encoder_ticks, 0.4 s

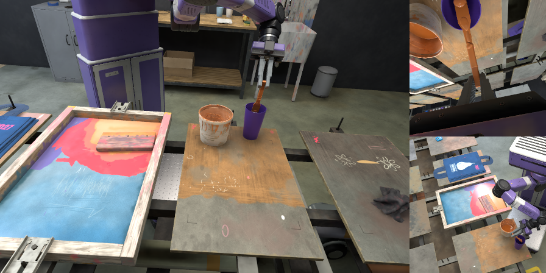R joints 39 113 -95 134 -102 108 -37, 753 -18 1123, 44 -56 -70, 79 61 0, 13. Torso joints 441. Camera 1170 -722 1460, -56 58 -59, 69 72 6
2497,3338,970,3570,882,3273,1631,13,441

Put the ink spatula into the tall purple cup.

2321,3337,762,3594,830,3294,1834,0,441
